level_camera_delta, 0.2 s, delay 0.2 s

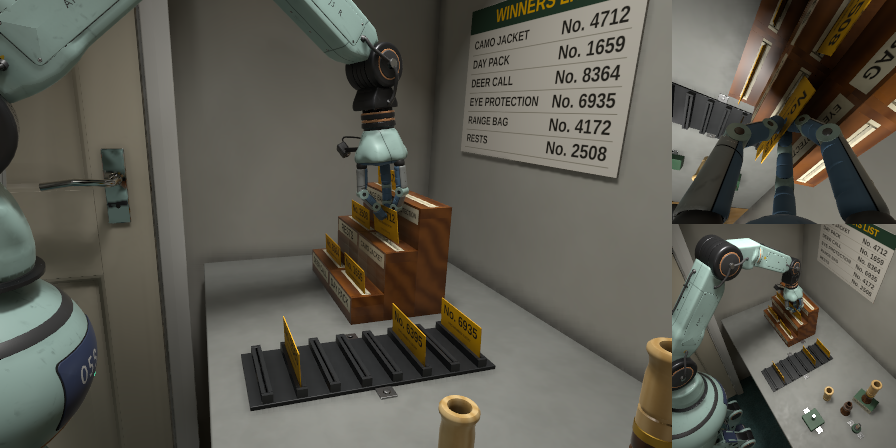R 94 182 798, 12 99 -2, 95 -11 29, 0, tips 0 -8 147, 7 4 146, -5 4 147. Base. Camera 364, 0 25 97, 100 -2 0

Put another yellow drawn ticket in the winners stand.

R501509500t500510495i489493493m511492492 B500500500
